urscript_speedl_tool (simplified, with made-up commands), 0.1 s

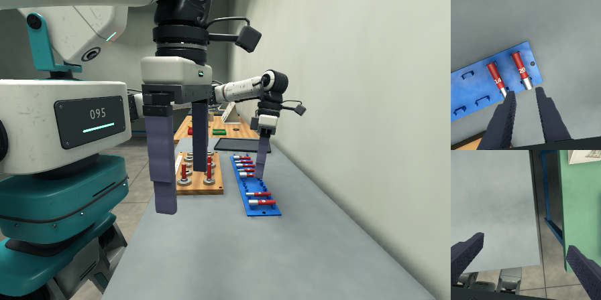R -55 141 311, 0 100 0, -19 0 -98, 128. L 103 251 616, -12 98 -14, -15 -16 -98, 31. Base. Camera 367, 1 29 96, 100 -2 0

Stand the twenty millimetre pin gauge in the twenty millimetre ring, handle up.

right: speedl(in_tool([0.000, 0.000, 0.000, 0.00, 0.00, 0.00]), a=5)
right: rq_move(0)
left: speedl(in_tool([0.078, 0.014, 0.082, 0.23, -0.36, -0.54]), a=5)
left: rq_move(193)
set_base([0.000, 0.000, 0.00])
